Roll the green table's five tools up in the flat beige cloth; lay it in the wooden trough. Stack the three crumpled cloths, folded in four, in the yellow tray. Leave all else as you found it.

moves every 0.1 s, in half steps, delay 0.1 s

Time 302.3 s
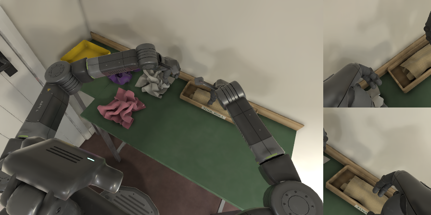C558 R552660366490599510540495591036t515522624i524573625m506573625r490540566l478539560e572612262 L510660390513599494438504422042t515482624i524425625m507425625r490460566l479461559e409632365

R427486470495478496500t500499500i500500501m500500499r500500501l501500500e494482498 L410488479502518507500t500499500i500502500m500502500r501500500e414498500
R426490469495478496500i500501500m500501500r500500501 L409490478501518506500t500497500i500501500
R426484471495478496500l500500501 L411482478501518506500t500492499i500503499m500503499r500500499l500500499
R426488469495478496500 L411486478501518506500t500498500i500499500m500499500r500500501l501500500
R427488470496478495500 L411488478501518506500i500499500m500499500
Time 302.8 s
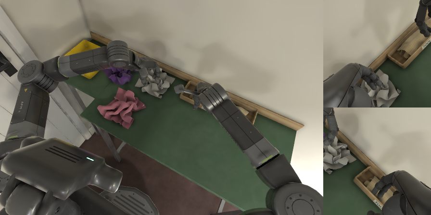C558 R536657359492600505524497597035t515522624i524572625m506572625r490540566l479539559e571609262 L490658386508600495427502431036t515479624i524429625m506428625r490460566l478461559e392632364

R425488470496478495500 L411490478502518504500r500500501l500500501
R423492472495478496500e486482512 L413492476504518505500
R418500472497480498500e481480518 L415498476502520504500
R415506476500480497500 L419506474502520504500
R414510477500482497500 L422510473502518501500
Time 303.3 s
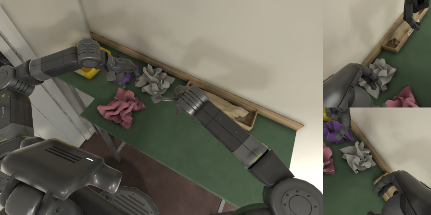C558 R515656351496600500504500600036t515521624i524572625m506572625r490540566l479539560e567604266 L465656380503600496416501446036t515478624i524428625m506427625r490460566l478461560e368634357

R411512478500482497500 L421514472502518501500
R411512478501482498500 L419512474502518501500
R411512478501480498500 L419512474503518502500
R411512478501482498500e462488539 L421510472503518502500
R414512477500482497500e460486540 L422510470500518503500
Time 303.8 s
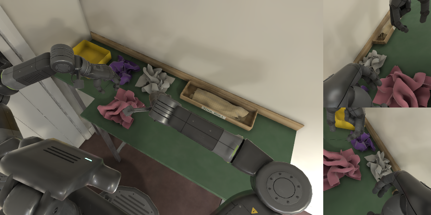C558 R492659346498600500487500599036t515521624i524572625m506572625r490540566l479539560e559602275 L445660373502600499409501459036t515478624i524428625m506427625r490460566l478461560e349637344

R419512478500482497500e458488538 L425510473500518503500
R426510481501484498500 L433508476502516501500
R444508485500488500500 L451508482502512501500
R461502488500492500500 L467502487502508501500
R482500494 L484500491
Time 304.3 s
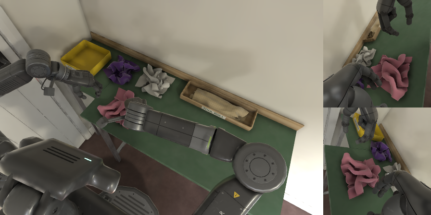C558 R474662342500600500474500597036t515521624i524572625m506572625r490540566l479539560e551600283 L428663368500600500404501472036t515478624i524428625m506427625r490460566l478461560e338637331

L495498496500502500500
hold
L501498498
R501498496
hold
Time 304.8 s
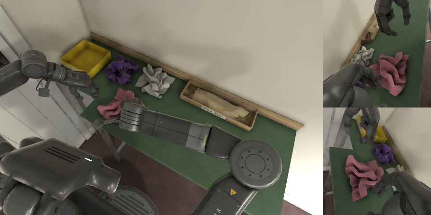C558 R472662341500600500473500596036t515521624i524572625m506572625r490540566l479539560e550600283 L427663367500600500404500473036t515478624i524428625m506427625r490460566l478461560e337637330

hold
R501498498 L501498496
hold
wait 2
R498502499502494501500 L504502498500494500500t500506500i500495500m500495500
R494508501503488502500 L505506496500486500500
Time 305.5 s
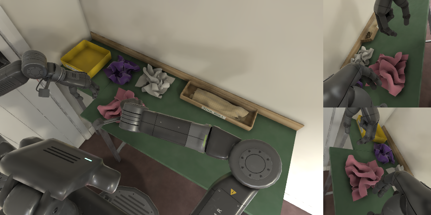C558 R472662341500600500473500596036t515521624i524572625m506572625r490540566l479539560e550600283 L427663367500600500404500473036t515478624i524428625m506427625r490460566l478461560e337637330

R491516506505480504500 L508512496500476500500t500505500
R488522506506476505500 L510514497500470500500
R487524507508474506500 L511518499500466500500
R487524507508472506500e512530507 L510518497500466500500
R487524507508472506500 L511518496500466500500
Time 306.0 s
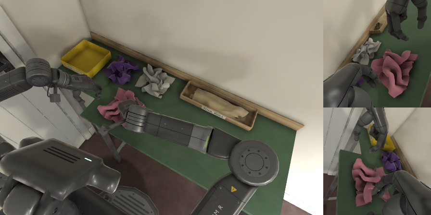C558 R469668344495600505453493588036t515521624i524572625m506572625r490540566l479539560e553608285 L429668367500600500414500449047t515484624i524423625m507422625r490460566l478461560e337637329

R487522507508472506500 L511516496500466500500
R487526507508472506500 L511520496500466500500
R487524510508472506500 L511518499502466501500
R486524509508472506500 L510518497502466501500
R486522509508474506500 L511516496500466500500
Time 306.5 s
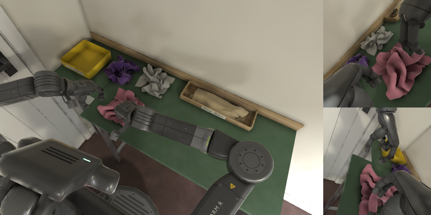C558 R465675347489599510434485574036t515521624i524572625m506572625r490540566l479539560e555617287 L432673367500600500433500426047t515484624i524423625m507422625r490460566l478461560e339637333

R487524507508472506500 L511518496500464500500
R488524509508472506500 L511518496500466500500
R488522509506474505500 L510518497500468500500
R488518506506476505500 L510516497500472500500
R490514503505482504500 L507512498500478500500
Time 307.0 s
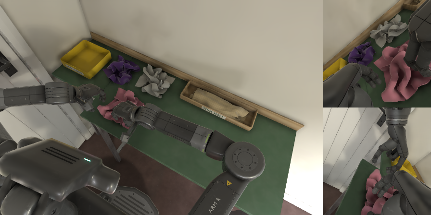C558 R461681349482598512420478556036t515521624i524572625m506572625r490540566l479539560e556627289 L434678367501600500456500410047t515484624i524423625m507422625r490460566l478461560e345640339

R494510501505488504500 L505506496500484500500
R497504500e500510503 L502502497
Re498500503 Le503494502
L501496498502500501500
hold
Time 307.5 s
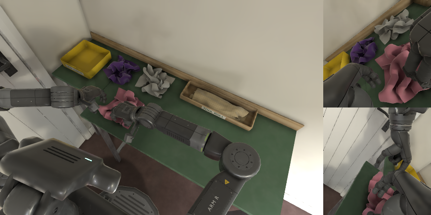C558 R460682350479597513417476551036t515521624i524572625m506572625r490540566l479539560e556629290 L435679367500600500463500407047t515484624i524423625m507422625r490460566l478461560e347640341

hold
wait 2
R505498496
hold
hold
R500498497500498500500
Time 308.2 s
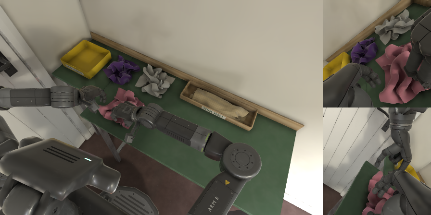C558 R461682350480597513417476551036t515521624i524572625m506572625r490540566l479539560e556629290 L435679367500600500463500407047t515484624i524423625m507422625r490460566l478461560e347640342

hold
hold
R501502498 L500504497
R501508498 L500510497
R501518498 L500518500
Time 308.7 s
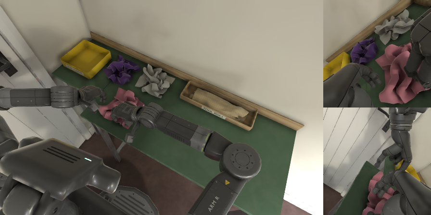C558 R461683350479597513417476550036t515521624i524572625m506572625r490540566l479539560e556630290 L435680367500600500463500407047t515484624i524423625m507422625r490460566l478461560e346640341

R501522498 L500522500
R500522500 L500524500
R500518500 L501522498
R498516499 L500516500
R500510497 L501510498
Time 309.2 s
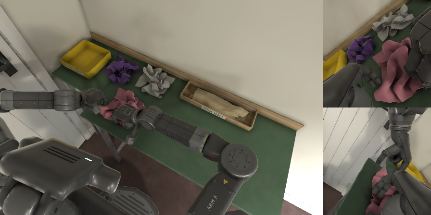C558 R461689350479597513417476550036t515521624i524572625m506572625r490540566l479539560e556634290 L435686367500600500463500407047t515484624i524423625m507422625r490460566l478461560e346641341

R501504498
hold
R501504498
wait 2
Rt500499501 Lt500495500i500505500m500505500
hold
